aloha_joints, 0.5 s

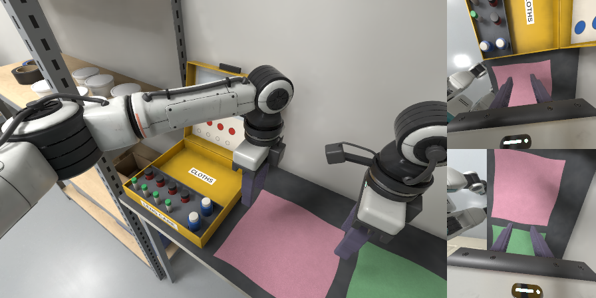R joints 103 57 -106 124 -86 82 8, 369 -226 137, 0 0 -100, 85 -52 0, 49. L joints 86 1 -84 73 84 -94 -50, 475 -50 136, 0 0 -100, 86 -52 0, 49. Torso joints 373. Base. Head 3 41. Camera 154 4 550, 75 4 -66, 5 -100 0
[1.493, 0.018, -1.468, 1.266, 1.469, -1.645, -0.875, 0.38, 1.803, 0.994, -1.843, 2.172, -1.506, 1.436, 0.136, 0.38, 0.373, 0.000, 0.000, 0.000, 0.051, 0.720]

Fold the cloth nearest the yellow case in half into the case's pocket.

[1.434, 0.020, -1.499, 1.259, 1.423, -1.595, -0.882, 0.38, 1.727, 0.986, -1.880, 2.165, -1.596, 1.375, 0.148, 0.38, 0.373, 0.000, 0.000, 0.000, 0.050, 0.720]
